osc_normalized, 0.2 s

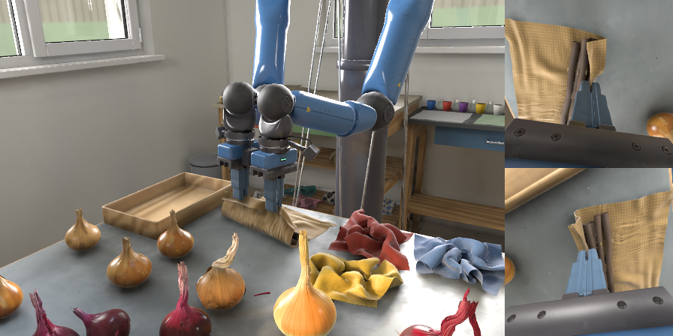R 515 -25 75, 5 -1 -100, -98 18 -5, 2. L 536 84 77, 5 -1 -100, 98 -17 5, 3. Base. Camera 1262 589 452, -75 -58 -31, -60 80 -3

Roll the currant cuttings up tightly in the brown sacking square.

[-0.005, 0.000, 0.004, 0.000, 0.000, 0.000, 0.94, 0.000, 0.000, 0.000, 0.000, 0.000, 0.000, 0.93, 0.000, 0.000, 0.000]
